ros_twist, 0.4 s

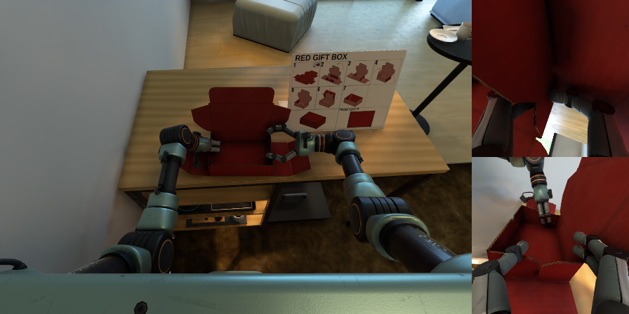R 578 -125 910, 15 97 -20, 94 -7 34, 71, tips 0 -44 146, 12 44 147, -12 44 146. L 606 93 836, 42 -34 -84, 16 94 -30, 0, tips 0 7 125, 12 -8 132, -12 -9 130. Base. Head 0 57. Camera 121 0 1532, 54 0 -84, 0 -100 0

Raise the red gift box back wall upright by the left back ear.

right_twist: {linear: {x: 0.002, y: -0.003, z: -0.023}, angular: {x: 0.02, y: 0.46, z: -0.06}}
right_gripper: {position: 0.082}
right_thumb: {thumb_x: 0.000, thumb_y: -0.004, thumb_z: -0.002}
right_index: {index_x: 0.000, index_y: 0.000, index_z: 0.000}
right_middle: {middle_x: 0.000, middle_y: 0.000, middle_z: 0.000}
left_twist: {linear: {x: 0.000, y: 0.000, z: 0.000}, angular: {x: 0.00, y: 0.00, z: 0.00}}
left_gripper: {position: 0.000}
left_thumb: {thumb_x: 0.000, thumb_y: 0.000, thumb_z: 0.000}
left_index: {index_x: 0.000, index_y: 0.000, index_z: 0.000}
left_middle: {middle_x: 0.000, middle_y: 0.000, middle_z: 0.000}
cmd_vel: {linear: {x: 0.000, y: 0.000}, angular: {z: 0.000}}
head: {pan: 0.00, tilt: 0.00}
